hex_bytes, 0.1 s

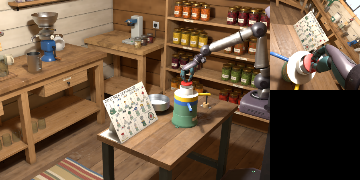R 357 855 2188, -1 100 1, -100 -1 3, 8, tips 15 35 124, 23 57 125, 6 59 125, -10 43 56, -22 42 51. Base. Camera 1178, 0 39 92, 100 0 0

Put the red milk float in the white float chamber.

8067ED84A7E57FF803FFF800800800800800800800800800800800800800800800800800800
